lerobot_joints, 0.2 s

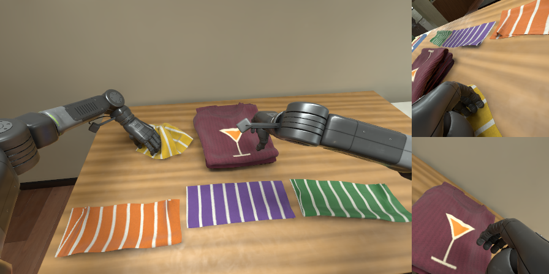R joints 75 51 -72 131 43 -89 74, 451 -155 971, 10 0 -99, 99 1 10, 52, tips 15 13 124, 21 80 126, 4 80 125, -12 81 122, -28 83 109. L joints 83 36 -102 54 131 -79 -108, 523 251 815, 0 0 -100, 44 90 0, 53, tips 15 -13 124, 21 -80 125, 4 -81 125, -12 -81 122, -28 -83 109. Torso joints 285. Base. Head 0 46. Camera 105 9 1373, 66 0 -75, 0 -100 1
{"right_j1.pos": 75.0, "right_j2.pos": 51.1, "right_j3.pos": -71.8, "right_j4.pos": 131.2, "right_j5.pos": 42.5, "right_j6.pos": -88.7, "right_j7.pos": 73.9, "right_grip.pos": 54, "right_thumb_x.pos": 15.2, "right_thumb_y.pos": 13.4, "right_thumb_z.pos": 124.3, "right_index_x.pos": 20.9, "right_index_y.pos": 80.0, "right_index_z.pos": 125.6, "right_middle_x.pos": 4.0, "right_middle_y.pos": 80.5, "right_middle_z.pos": 125.2, "right_ring_x.pos": -12.2, "right_ring_y.pos": 80.8, "right_ring_z.pos": 121.5, "right_little_x.pos": -27.7, "right_little_y.pos": 82.9, "right_little_z.pos": 109.2, "left_j1.pos": 83.1, "left_j2.pos": 36.2, "left_j3.pos": -102.4, "left_j4.pos": 53.8, "left_j5.pos": 131.5, "left_j6.pos": -79.1, "left_j7.pos": -108.3, "left_grip.pos": 55, "left_thumb_x.pos": 15.1, "left_thumb_y.pos": -12.7, "left_thumb_z.pos": 124.3, "left_index_x.pos": 21.4, "left_index_y.pos": -80.5, "left_index_z.pos": 125.0, "left_middle_x.pos": 3.8, "left_middle_y.pos": -80.7, "left_middle_z.pos": 125.1, "left_ring_x.pos": -12.2, "left_ring_y.pos": -81.0, "left_ring_z.pos": 121.6, "left_little_x.pos": -27.6, "left_little_y.pos": -83.3, "left_little_z.pos": 109.2, "t1.pos": 284.9, "forward.pos": 0.0, "left.pos": 0.0, "turn_left.pos": 0.0, "pan.pos": 0.0, "tilt.pos": 45.8}

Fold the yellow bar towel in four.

{"right_j1.pos": 75.0, "right_j2.pos": 51.0, "right_j3.pos": -71.8, "right_j4.pos": 131.1, "right_j5.pos": 42.6, "right_j6.pos": -88.7, "right_j7.pos": 73.9, "right_grip.pos": 54, "right_thumb_x.pos": 15.2, "right_thumb_y.pos": 13.3, "right_thumb_z.pos": 124.3, "right_index_x.pos": 20.9, "right_index_y.pos": 80.2, "right_index_z.pos": 125.6, "right_middle_x.pos": 4.0, "right_middle_y.pos": 80.8, "right_middle_z.pos": 125.1, "right_ring_x.pos": -12.2, "right_ring_y.pos": 81.0, "right_ring_z.pos": 121.6, "right_little_x.pos": -27.6, "right_little_y.pos": 82.4, "right_little_z.pos": 109.2, "left_j1.pos": 82.8, "left_j2.pos": 36.1, "left_j3.pos": -102.5, "left_j4.pos": 54.0, "left_j5.pos": 131.2, "left_j6.pos": -78.5, "left_j7.pos": -108.0, "left_grip.pos": 43, "left_thumb_x.pos": 15.1, "left_thumb_y.pos": -19.8, "left_thumb_z.pos": 124.3, "left_index_x.pos": 21.4, "left_index_y.pos": -75.5, "left_index_z.pos": 125.0, "left_middle_x.pos": 3.8, "left_middle_y.pos": -75.7, "left_middle_z.pos": 125.1, "left_ring_x.pos": -12.2, "left_ring_y.pos": -76.0, "left_ring_z.pos": 121.6, "left_little_x.pos": -27.6, "left_little_y.pos": -78.3, "left_little_z.pos": 109.2, "t1.pos": 284.7, "forward.pos": -0.1, "left.pos": 0.1, "turn_left.pos": 0.0, "pan.pos": 0.0, "tilt.pos": 45.8}
